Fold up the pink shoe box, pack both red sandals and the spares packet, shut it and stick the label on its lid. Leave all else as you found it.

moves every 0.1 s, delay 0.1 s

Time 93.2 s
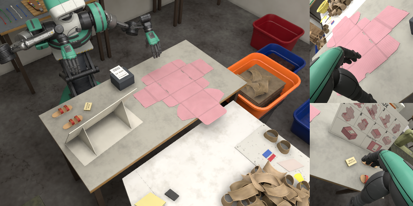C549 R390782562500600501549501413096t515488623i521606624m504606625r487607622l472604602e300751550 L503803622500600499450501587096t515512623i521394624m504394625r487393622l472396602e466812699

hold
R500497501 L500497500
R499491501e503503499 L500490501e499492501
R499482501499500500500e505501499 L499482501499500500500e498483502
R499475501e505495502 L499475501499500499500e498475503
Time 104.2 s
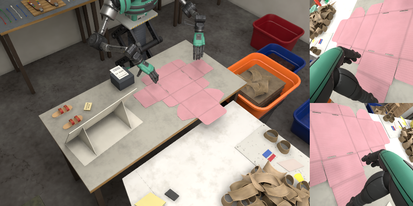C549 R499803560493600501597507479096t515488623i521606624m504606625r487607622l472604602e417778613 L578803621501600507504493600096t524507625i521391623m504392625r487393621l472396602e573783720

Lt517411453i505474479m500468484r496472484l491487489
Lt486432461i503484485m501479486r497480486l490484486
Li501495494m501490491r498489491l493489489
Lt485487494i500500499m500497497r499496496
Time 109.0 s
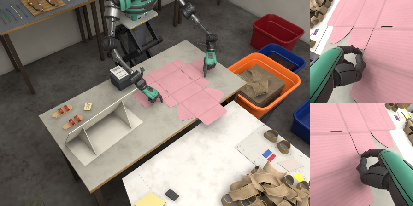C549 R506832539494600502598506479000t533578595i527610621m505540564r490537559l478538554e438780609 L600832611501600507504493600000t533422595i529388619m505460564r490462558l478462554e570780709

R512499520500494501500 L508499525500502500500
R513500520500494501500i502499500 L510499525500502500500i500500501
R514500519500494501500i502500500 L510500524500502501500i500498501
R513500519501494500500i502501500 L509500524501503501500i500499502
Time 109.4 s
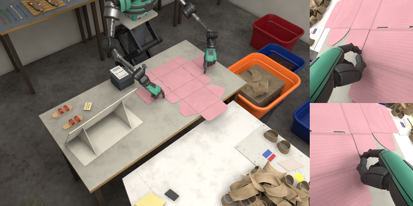C549 R511832546493600501599507487000t533578595i528608622m505540564r490537559l478538554e437782611 L603832620501600507507493600000t533422595i529387618m505460564r490462558l478462554e573783719

R513501519501494500500 L509500524i499504503
R513501519500495501500i503503499 L509500524500502500500i500505503
R513501519500495501500 L510501525500502500500i500504502
R514501519500494500500i503503498 L510502525501503500500i500504502
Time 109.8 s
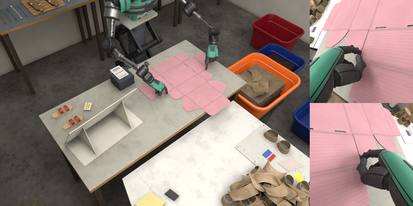C549 R515832553493600500600507493000t533578595i528607622m505540564r490537559l478538554e437784612 L606832629501600506509494599000t533422595i528388620m505460564r490462558l478462554e574784725

R514501519500494500500i502503499 L510501524
R514500519500494501500i502504499 L510501524501502500500i501503502
R513500519501494501500i502504499 L510502525501502500500i501502501
R514500518501494500500i502503498 L509502525501503501500
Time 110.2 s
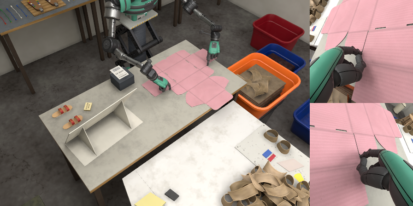C549 R522832562493600500600507502000t533578595i529609622m505540564r490537559l478538554e439785614 L611832640502600506513494599000t533422595i528391622m505460564r490462558l478462554e576784735

R514501519500494500500i502504498 L510502525i501501500
R514500519500494500500 L510502525501502500500
R511500515500495501500 L508502520501502500500
hold
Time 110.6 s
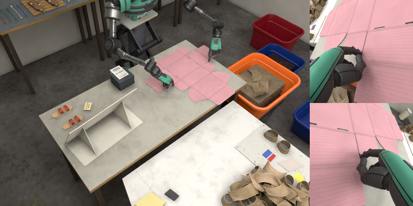C549 R527832569493600500599507510000t533578595i529610621m505540564r490537559l478538554e441787615 L615832650502600506516494599000t533422595i528392622m505460564r490462558l478462554e577784742

R502500502500499500500i501503499 L500502502i502500499
L499502500
Li502499499
R500495498i501504498 L498496496501501500500
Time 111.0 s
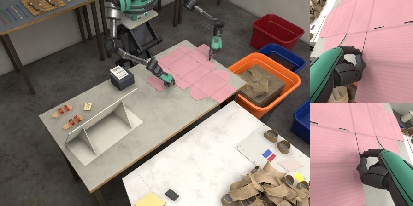C549 R528832570493600500599507512000t533578595i529610621m505540564r490537559l478538554e441787615 L616832652501600506516494598000t533422595i528392621m505460564r490462558l478462554e577783743

R500486495500499500500 L496486489501503500500i502499500
R504483488500496500500 L491482476500505500500i502498500
R509490482500493500500i500501500 L484489464500506500500i500498500
R512499480500492500500i499497501 L479497455500507500500i499499500
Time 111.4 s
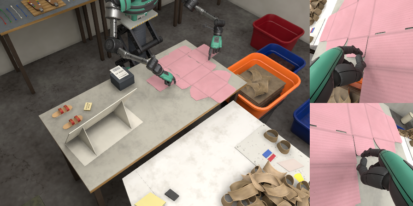C549 R529827567493600499599507516000t533578595i530613620m505540564r490537559l478538554e445784612 L613827646501600506521493598000t533422595i530390621m505460564r490462558l478462554e578782735

R512504483500493500500 L478500452500507500500
R509506488500494500500 L480501457500507499500i499500500
R505508494i500499501 L483504465500506499500
R502509498 L488509476
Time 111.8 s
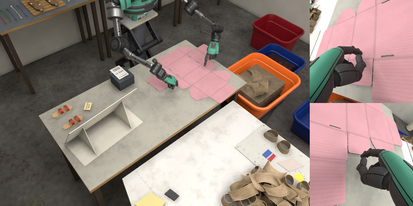C549 R533829560493600499597507525000t533578595i529610621m505540564r490537559l478538554e454780609 L605827627502600507531493595000t533422595i529390621m505460564r490462558l478462554e576780719

R500510499 L494514488499501500500
R500508500 L498513497
R500504500 L500507500
hold
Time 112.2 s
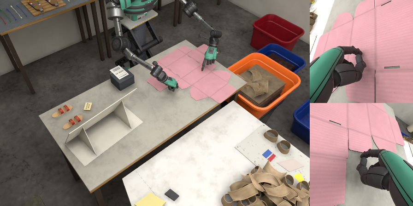C549 R533832560494600499597507525000t533578595i529610622m505540564r490537559l478538554e455780609 L602831622502600506533494594000t533422595i529390622m505460564r490462558l478462554e574780715

R500503500
hold
R502502502 L500505501
R506501504 L500507501
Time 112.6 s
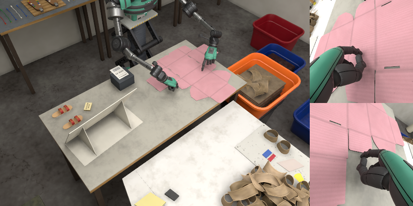C549 R533832560494600499597506525000t533578595i529610622m505540564r490537559l478538554e455780610 L602831622502600505533495594000t533422595i529390622m505460564r490462558l478462554e574780715

R509500507i500500499 L500508501
R509500506
R507501505 L500508501503500499500
R505501503i502503499 Li499500499
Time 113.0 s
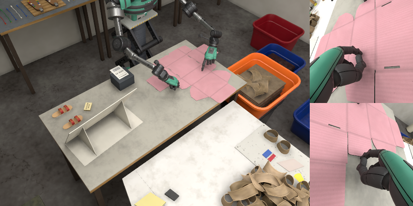C549 R536832562494600498597506525000t533578595i527603623m505540564r490537559l478538554e456780610 L602832622502600504533496594000t533422595i529390622m505460564r490462558l478462554e574780716

R503500502500499500500i502506498
R502500502501499499500i503507498
R501500501502499495500i504509497 L500507501i499499500
R501500501503499490500i504510497 Li499498500
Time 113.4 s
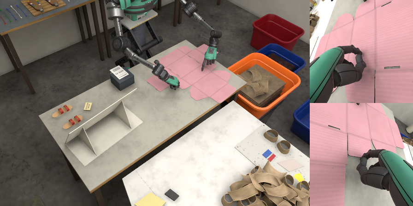C549 R536831563495600499597505525000t533578595i526602623m505540564r490537559l478538554e456781610 L602832622501600504533496594000t533422595i529391620m505460564r490462558l478462554e574780715

R500500501504500484500i505511496
R501501503505500481500i505512496 Li499499501
R504501504506499480500i505514496 Li499501501
R508500507506499481500i505514495 Li499500500
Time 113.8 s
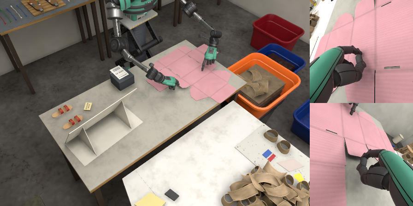C549 R536831563517598504595482524000t533578595i527603623m505540564r490537559l478538554e451784613 L602832622502600504533496594000t533422595i529390621m505460564r490462558l478462554e574780715

R511499509505499484500
R513497511503499487500i506515494
R515495513502499491500i506515494
R515492513501500495500i503509496
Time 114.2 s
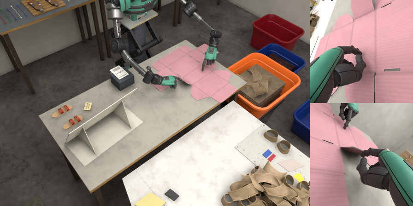C549 R542829567539592510588460523000t533578595i532617618m505540564r490537559l478538554e451789617 L602832622501600504533496594000t533422595i528389621m505460564r490462558l478462554e574780716

R516491514i501505497 Li500501501
R518490516500500500500i500500499
R520492518500500503500i499499500 Li501501501
R523497520499500505500i499501499
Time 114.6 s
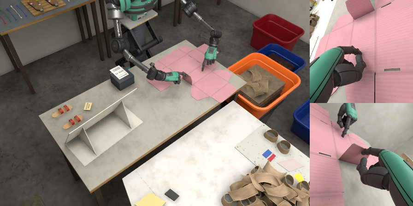C549 R549826574539592510589460523000t533578595i532618617m505540564r490537559l478538554e453790620 L602832622502600504533496594000t533422595i528390621m505460564r490462558l478462554e574780715

R524504521498500507500i498501500
R523511520498500507500i498500500
R519518517499500505500i498498501
R515526513i499498501
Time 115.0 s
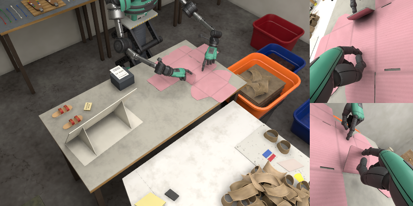C549 R558829582531595508592468524000t533578595i530618618m505540564r490537559l478538554e457791621 L602832622502600504533496594000t533422595i528390622m505460564r490462558l478462554e574780715

R509524508500500501500i499497502
R504514503i499496502 Li501501500
Ri500495503
Ri500494503
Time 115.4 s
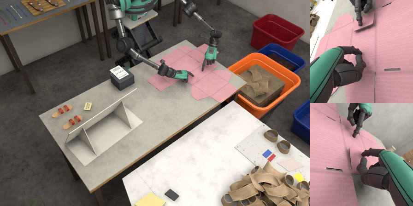C549 R560836584530595508592469524000t533578595i529615619m505540564r490537559l478538554e460791623 L602832622502600504533496594000t533422595i528390621m505460564r490462558l478462554e574780715

Ri500493503
Ri499492503
L500505502
R500504499 L507492509i502501501
R500506499 L516479517
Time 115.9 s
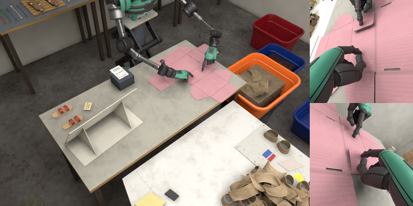C549 R560835584530595508592468524000t533578595i529611621m505540564r490537559l478538554e460791623 L603832623502600504533495594000t533422595i529389621m505460564r490462558l478462554e574780716

R499506500 L528479525i500501501
L534492532i499500500
Ri499493502 L538502535
L539505535
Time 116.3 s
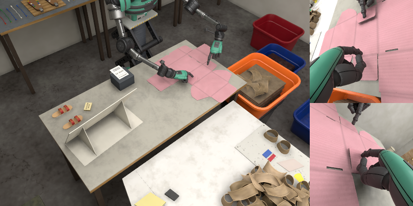C549 R560836584531595509591467524000t533578595i529613620m505540564r490537559l478538554e460792623 L616826636503600506533493594000t533422595i529391622m505460564r490462558l478462554e579777723

Ri499492503 L534506530
Ri499491503 L527509524
Ri498490503 L516514514
Ri498490503 L506516505
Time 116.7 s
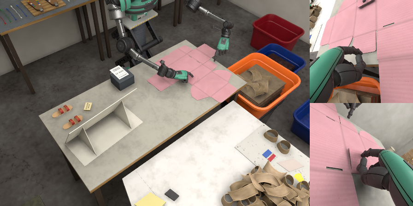C549 R560836584532594509591467524000t533578595i529612620m505540564r490537559l478538554e460792623 L628830646502600506533493594000t533422595i529390622m505460564r490462558l478462554e582775726

Ri499490504 L500512500
L500505500i500499499
Ri499489504
Li499500500
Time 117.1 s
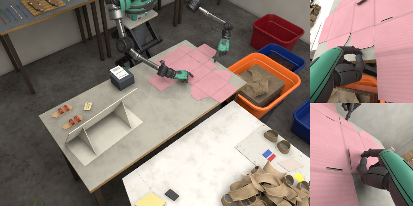C549 R560836584532594509591467524000t533578595i529612621m505540564r490537559l478538554e460792623 L628832646502600505533494594000t533422595i529389621m505460564r490462558l478462554e581776725

L499502499
R500507500 L496501495
R499508499i499489503 L492500492i500501500
R499508499 L491501491
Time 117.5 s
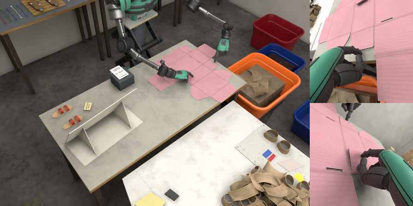C549 R561836584532594509591467524000t533578595i529611621m505540564r490537559l478538554e460792623 L626832645502600506533494594000t533422595i528390621m505460564r490462558l478462554e581776725

Ri498488504 L493501493
L495501495i501498499
L496501496i502497499
Ri498487504 L497501497500501501500i503496499
